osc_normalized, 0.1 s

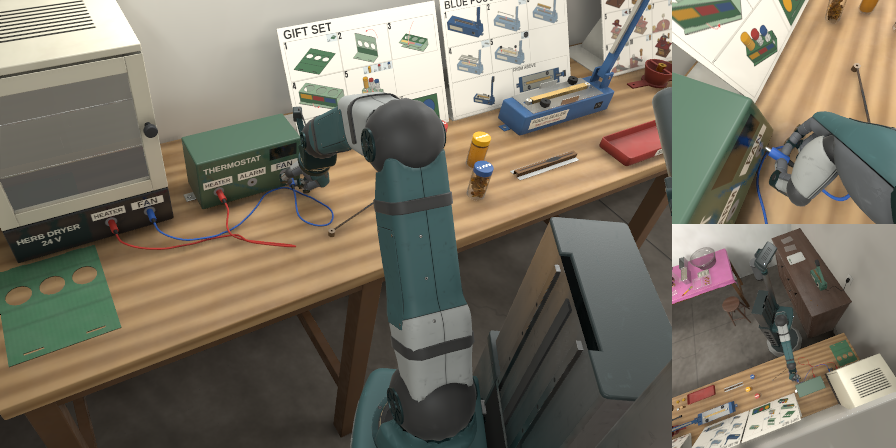R 315 -545 32, 71 -16 -69, -68 -41 -60, 0, tips 19 36 106, 19 57 108, 6 45 63. Base. Camera 208 396 858, 0 -71 -70, -100 -6 6

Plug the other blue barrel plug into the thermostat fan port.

[-0.004, 0.006, -0.001, 0.000, 0.000, 0.000, 1.00, 0.000, 0.000, 0.000, 0.000, 0.000, 0.000, 0.000, 0.000, 0.000, 0.000, 0.000, 0.000]
